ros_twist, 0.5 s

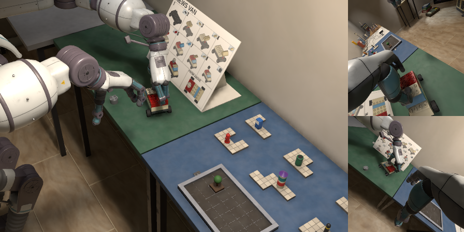R 340 -531 246, 0 0 -100, 100 0 0, 119, tips 21 -14 152, 30 130 154, 6 130 155. L 597 -409 82, 3 5 -100, 40 92 5, 37, tips 22 -19 140, 23 -97 142, 8 -55 93. Camera -180 -1359 1103, 49 55 -67, 75 -66 2

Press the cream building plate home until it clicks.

right_twist: {linear: {x: 0.000, y: 0.000, z: 0.000}, angular: {x: 0.00, y: 0.00, z: 0.00}}
right_gripper: {position: 0.119}
right_thumb: {thumb_x: 0.000, thumb_y: 0.000, thumb_z: 0.000}
right_index: {index_x: 0.000, index_y: 0.000, index_z: 0.000}
right_middle: {middle_x: 0.000, middle_y: 0.000, middle_z: 0.000}
left_twist: {linear: {x: -0.001, y: 0.001, z: 0.038}, angular: {x: 0.00, y: 0.00, z: 0.00}}
left_gripper: {position: 0.038}
left_thumb: {thumb_x: 0.001, thumb_y: -0.004, thumb_z: 0.000}
left_index: {index_x: 0.000, index_y: 0.000, index_z: 0.000}
left_middle: {middle_x: 0.000, middle_y: 0.000, middle_z: 0.000}
